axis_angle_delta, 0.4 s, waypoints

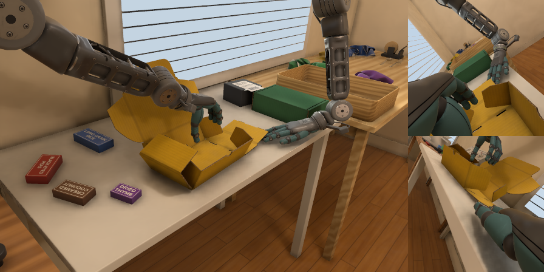R -35 -294 700, 24 25 -94, 64 69 34, 28, tips 55 104 74, 27 143 97, 4 151 105, -17 145 97. L 81 3 851, -2 -28 -96, 1 96 -28, 78, tips 15 0 124, 21 -93 125, 4 -93 126, -12 -94 121. Base. Camera -450 680 1271, 56 -69 -46, -77 -64 4

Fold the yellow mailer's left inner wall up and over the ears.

right position: 0.0 -0.1 0.0; rotation: -0.46 -0.68 0.57 0.1; gripper: 2.8; thumb: 0.0 0.0 0.0; index: 0.0 0.0 0.0; middle: 0.0 0.3 -0.4; ring: 0.0 0.0 0.0
left position: -0.3 -9.5 -2.6; rotation: -1.00 -0.01 0.01 7.1; gripper: 7.7; thumb: 0.0 -0.1 0.0; index: 0.0 -0.1 0.0; middle: 0.0 0.0 0.0; ring: 0.0 -0.1 0.0
base: 0.0 0.0 0.0
